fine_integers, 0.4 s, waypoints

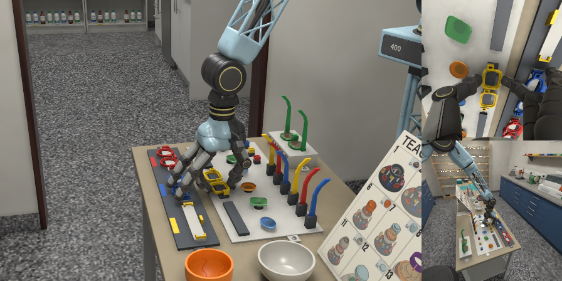R 764 -24 23, 0 0 -100, 99 -16 0, 37, tips 0 -31 175, 30 114 166, 0 29 177, -30 114 165. Base. Camera 1350 908 630, -47 -78 -41, -86 50 3
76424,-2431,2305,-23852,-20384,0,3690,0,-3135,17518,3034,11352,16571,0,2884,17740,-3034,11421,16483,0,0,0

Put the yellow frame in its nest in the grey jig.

76476,-2299,2475,-23852,-20385,0,2198,0,-1342,16970,3034,10157,17317,0,13,16740,-3034,10345,17154,29,0,-5
